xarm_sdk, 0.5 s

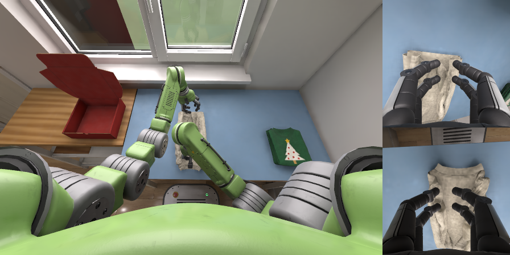R 302 -16 65, 0 -14 -99, 0 99 -14, 23, tips 18 -20 147, 18 19 147, -18 20 147, -18 -20 147. L 584 -7 70, 0 -30 -95, 18 -94 30, 23, tips 18 20 147, 18 -20 147, -18 -20 146, -18 20 146. Base. Head 0 62. Camera 97 0 747, 47 0 -88, 0 -100 0
right.set_servo_cartesian([301.9, -15.8, 64.8, -172.0, 0.1, -179.9])
right.set_gripper_position(158)
right.move_thumb(18.4, -20.1, 146.9)
right.move_index(18.4, 19.3, 146.6)
right.move_middle(-18.4, 19.5, 146.8)
right.move_ring(-18.4, -19.6, 146.6)
left.set_servo_cartesian([584.0, -6.9, 70.0, 162.6, 3.0, 9.7])
left.set_gripper_position(158)
left.move_thumb(18.3, 19.7, 146.5)
left.move_index(18.4, -19.7, 146.5)
left.move_middle(-18.4, -19.7, 146.4)
left.move_ring(-18.4, 20.2, 146.3)
base.move(0.0, 0.0, 0.0)
head.move(0.0, 62.0)

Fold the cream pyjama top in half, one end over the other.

right.set_servo_cartesian([309.5, -36.3, 75.3, -173.8, 1.0, -175.0])
right.set_gripper_position(269)
right.move_thumb(18.4, -28.1, 146.9)
right.move_index(18.4, 27.7, 146.7)
right.move_middle(-18.4, 27.5, 146.8)
right.move_ring(-18.4, -27.6, 146.6)
left.set_servo_cartesian([584.6, 1.1, 75.9, 163.3, 3.7, 14.1])
left.set_gripper_position(266)
left.move_thumb(18.3, 27.7, 146.5)
left.move_index(18.4, -27.7, 146.5)
left.move_middle(-18.4, -27.7, 146.4)
left.move_ring(-18.4, 28.1, 146.3)
base.move(-0.1, 0.1, 0.0)
